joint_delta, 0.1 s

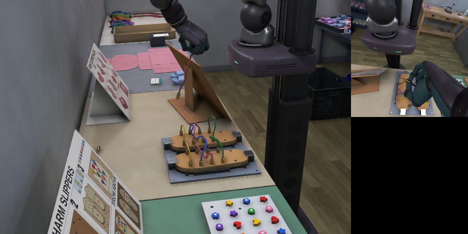R joints -25 23 5 103 6 86 -126, 324 140 352, 4 -40 -91, -94 30 -17, 0, tips 18 36 106, 19 57 108, 7 45 63, -11 43 55, -22 42 50. Torso joints 825. Base. Camera 538 1368 689, -10 -90 -42, -99 13 -4

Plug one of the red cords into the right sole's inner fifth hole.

R500501500499500500500500t501506498i502492495m500500500r500500500l501500501 B500500500
